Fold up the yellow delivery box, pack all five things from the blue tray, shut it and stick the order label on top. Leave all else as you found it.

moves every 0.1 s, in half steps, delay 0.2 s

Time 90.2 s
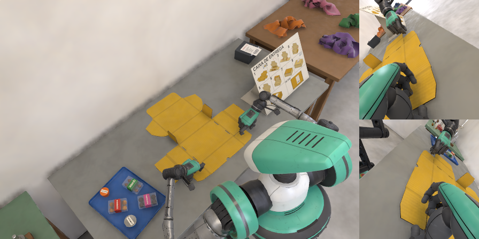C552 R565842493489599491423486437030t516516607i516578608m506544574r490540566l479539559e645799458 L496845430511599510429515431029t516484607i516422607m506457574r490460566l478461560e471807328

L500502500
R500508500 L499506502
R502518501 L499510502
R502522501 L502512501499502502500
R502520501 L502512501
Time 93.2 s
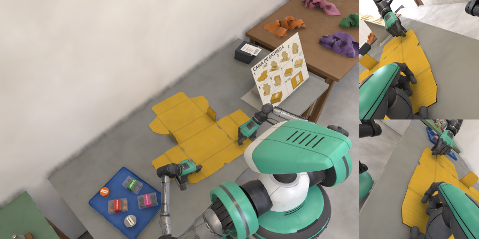C552 R562846478489599494415488449032t516514608i516578608m506544574r490540566l479539559e655801451 L491848430511599507419513443031t516485607i516422607m506457574r490460566l478461560e469807333

R491502455499510502500t501506498 L487502497501512498500
R489502457499510502500 L490502497501512498500t498495498
R490500468t501506497 Lt498495498
R491500482497502503500t500507497 L504500501
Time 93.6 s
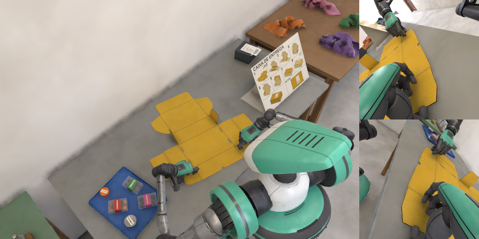C552 R562847470489599494411487457031t516515608i516578608m506544574r490540566l479539559e661800448 L487848429511599507414513450030t517485607i516422607m506457574r490460566l478461560e468806334

L509500502498502499500
R491500492 Lt498494497
R491500492499500502500
Rt498506497
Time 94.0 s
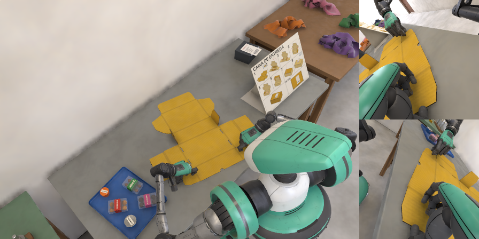C552 R562847468488599494410487458030t517516607i516578608m506544574r490540566l479539559e663800446 L486848428511599506413513452030t516485608i516422607m506457574r490460566l478461560e468806335

L509502502
R492502494 L507502501t499494496
R495502493 L503502500501500496500
R495500493t498505497 L501502498
R497500495 L501500498503500497500
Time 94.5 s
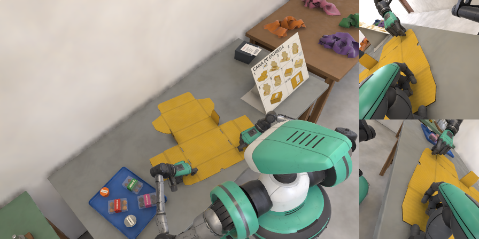C552 R562847468488599494410487459029t517517607i516578608m506544574r490540566l479539559e663800446 L485848428511599506413513452029t515484607i516422607m506457574r490460566l478461560e468806335

R497500495499498504500 L503500500
R495500493 L506502500t500498498
R492500494t499502498 L509502502t500499499
R488502492 L510502503t500500499
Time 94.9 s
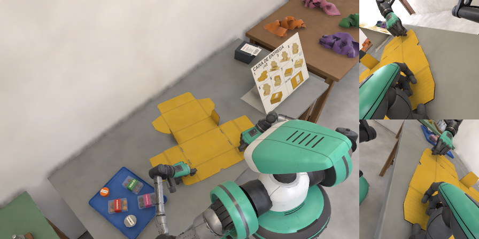C552 R563847468487599494410486458027t516519606i516578608m506544574r490540566l479539559e664800446 L484848427513599507414515452026t515481606i516422607m506457574r490460566l478461560e468805334

R487502491t500501498 L513502506t500500499
R485502490 L515502504t500500499
R483502489 L515504504t500499499
R483502489t499502498 L516504506
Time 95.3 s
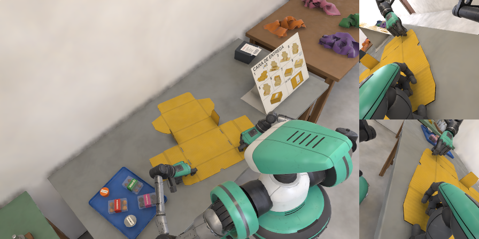C552 R562847468487599495410486458029t516517606i516578608m506544574r490540566l479539559e663800446 L485848428512599507414514452028t515483607i516422607m506457574r490460566l478461560e468806334

R483502489
R485500490 L513504503
Lt501496498
hold
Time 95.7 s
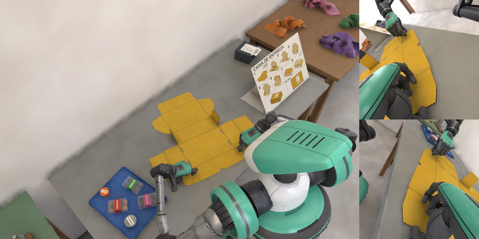C552 R562847468488599495410487458031t516514607i516578608m506544574r490540566l479539559e663800446 L486848428512599507414514452031t516486607i516422607m506457574r490460566l478461560e468806334

Rt499505497 Lt501495498
Rt499506497
R488502490498500499500 L513504503498500499500
R486498488502500491500 L513502503494500508500t500494497
R483496489506498484500t499506497 L515500504490500515500
R485492490506498484500 L515494504490500515500t500493497
R489486491505500488500t499507496 L515490504494500510500t499493496
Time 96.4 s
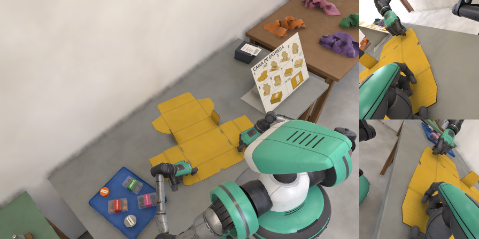C552 R562847467491600496410490458032t516514608i516578608m506544574r490540566l479539559e662800447 L485848428509600505413510451031t516486608i516422607m506457574r490460566l478461560e468805335

R489484491502500494500t499508495 L513486503496500505500
R489480491502500501500 L513482503501500498500t498492495
R489474491493500518500 L513476503509502484500
R488468490484498534500 L516470503516502469500
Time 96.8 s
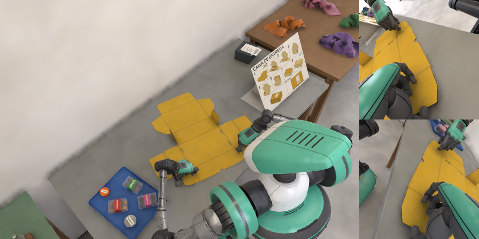C552 R562845467501600500409501458031t516515608i516578608m506544574r490540566l479539559e659800450 L485846428499600499413499451031t517486608i516422607m506457574r490460566l478461560e466804337

R485466487479498540500t498507495 L519466506521502460500t498492494
R479466485479498540500t498507495 L525466508522502458500
R472468484483500535500 L529470512518502463500t498493495
R464476480485500530500 L538478517515502470500
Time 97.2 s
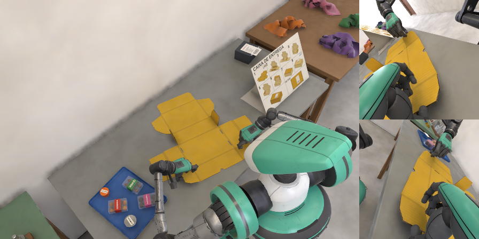C552 R560838467482598492411481459029t516516607i516578608m506544574r490540566l479539559e664798447 L486839428517598509414519452029t517484607i516422607m506457574r490460566l478461560e467804334

R453488475488498521500t500500499 L550490524510500479500t499500498
R442498472491498513500 L559500529506500484500t500505501
R435512468494500510500t501493502 L565514534503502487500t500508503
R432526466492500509500t501489503 L567526536505502488500t502511504
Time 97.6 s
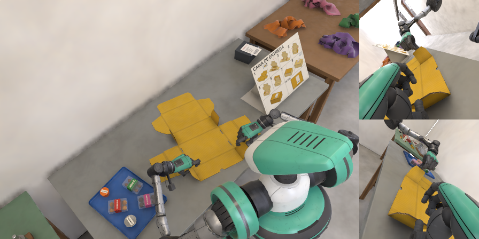C552 R555830463464592484417460461021t514525602i516578608m506544574r490540566l479539559e663802444 L492832431535592520420540456019t515474602i516422607m506457574r490460566l478461560e470808334

R435524468493500515500t501492502 L561522533509500487500t501508501
R445528469494500516500t501493501 L556528527507500485500t501507501
R463532476494500513500t501494500 L543532518505500488500
R476532485495500509500t500495500 L527530512505500491500t501504499
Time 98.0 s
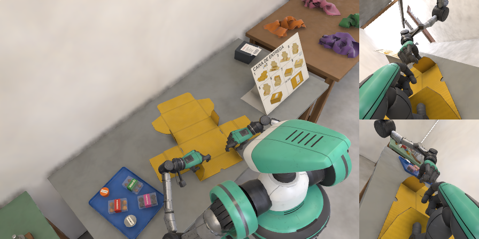C552 R540833456455587478421450463027t516519606i516578608m506544574r490540566l479539559e655810443 L507835439544587524424550458026t515481606i516422607m506457574r490460566l478461560e476815339

R482530493 L516530509t501503499
R490520497 L509522505
R509484505504500493500 L491486495496498507500
R530456515510500482500t500500498e526460535 L470458485490500518500t500501499
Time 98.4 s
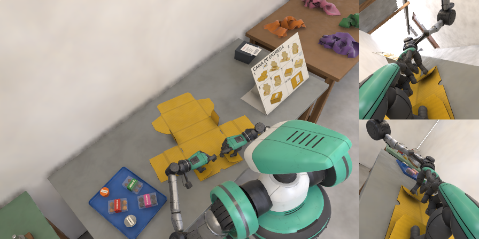C552 R533839452450583475425444465032t516514607i516578608m506544574r490540566l479539559e649816439 L515841442550583526428556460030t516485607i516422607m506457574r490460566l478461560e481819341

R546446526514500475500e535444543 L451448477486500525500
R556458529513500469500t501501499 L444458471484500528500t500500499
R557470532511500475500t500501500 L442472472488500524500t500499499
R553478537507502482500 L440476481491498516500t500499500
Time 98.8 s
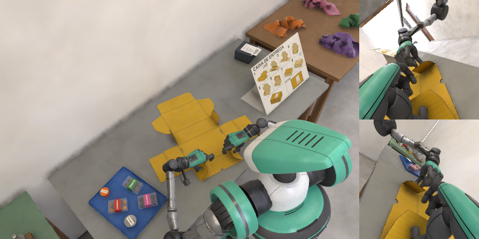C552 R539833455460590481419456462031t516515607i516578608m506544574r490540566l479539559e654808445 L508835439539590521422544457031t516485607i516422607m506457574r490460566l478461560e475814340

R547474550505502488500 L433472493494496510500
R542468568504504493500 L421468504494496508500
R541486587502504491500 L405488516494496508500
R544512603503504490500 L390512525495496509500
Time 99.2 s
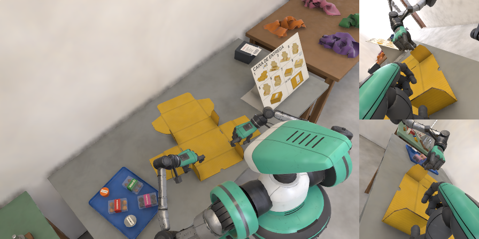C552 R551827464473596487413470460030t516516607i516578608m506544574r490540566l479539559e659800449 L494829435526595515417530453029t516484607i516422607m506457574r490460566l478461560e468807339

R546526610505504488500 L384524528495496509500
R546528610505504488500 L384526528494496510500
R545530604503504490500 L387530528494496510500
R543536594505504491500 L397536523494496510500
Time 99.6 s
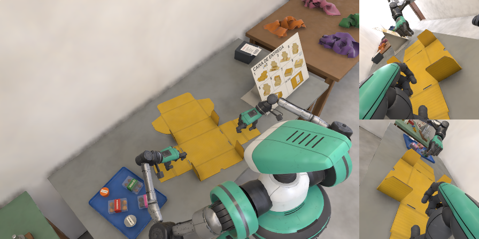C552 R561828486480597491410478463030t516516607i516578608m506544574r490540566l479539559e657797453 L471830439520597511417523449029t516484607i516422607m506457574r490460566l478461560e464803347

R535554567505502494500 L424552512
R526564535 L456564502
R515544513503500497500 L481546497
R505516504 L494516498500500503500
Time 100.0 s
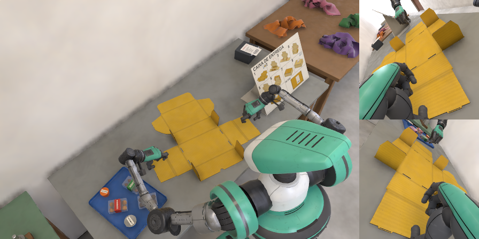C552 R570836505485599493408484464030t516516607i516578608m506544574r490540566l479539559e651797457 L449838444515599508417516446029t516484607i516422607m506457574r490460566l478461560e462799359

hold
hold
hold
hold
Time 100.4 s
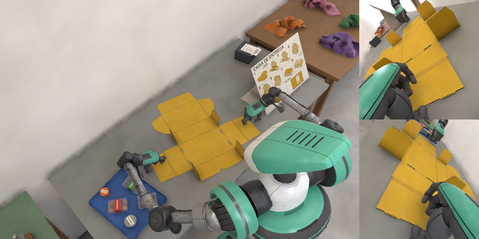C552 R572842507486599494408485464030t516516607i516578608m506544574r490540566l479539559e650798456 L447844443514599508417515446029t516484607i516422607m506457574r490460566l478461560e463800361

R501498498
hold
hold
hold
R500508500 L498508499
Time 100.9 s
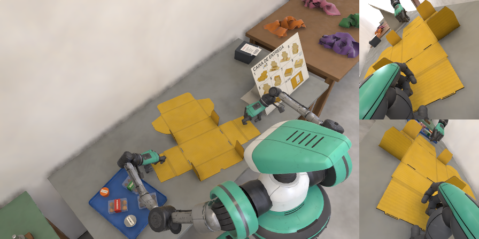C552 R572842507486599494408485464030t516516607i516578608m506544574r490540566l479539559e650798456 L447844443513599508417515446029t516484607i516422607m506457574r490460566l478461560e463800361

R502516501 L497516497500498503500
R503520503 L498518496
R502516504 L497516495
R502510501 L497510497
